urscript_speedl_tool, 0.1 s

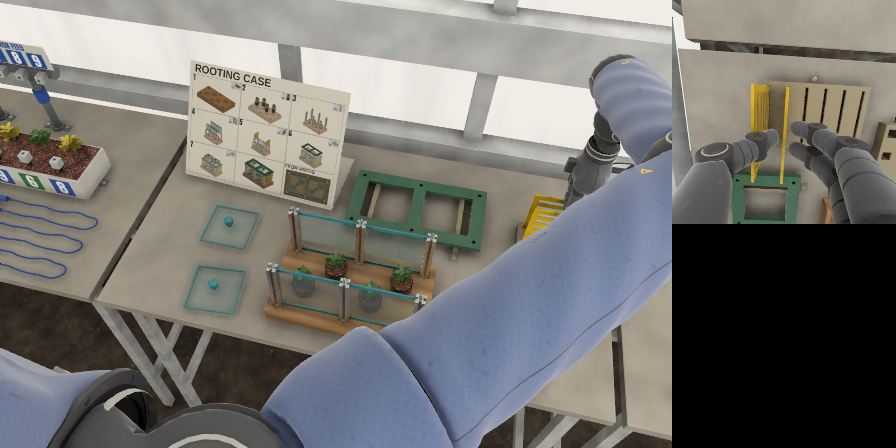R 506 957 771, 0 100 0, -25 0 -97, 13, tips 0 -18 176, 15 17 178, -15 17 178. Base. Camera 1111, -1 79 61, 100 1 0

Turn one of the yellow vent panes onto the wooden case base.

speedl(in_tool([-0.005, -0.005, 0.035, 0.00, 0.00, 0.00]), a=5)
rq_move(247)
set_thumb([0.000, 0.000, 0.000])
set_index([0.000, -0.006, 0.009])
set_middle([0.000, 0.000, 0.000])
set_base([0.000, 0.000, 0.00])
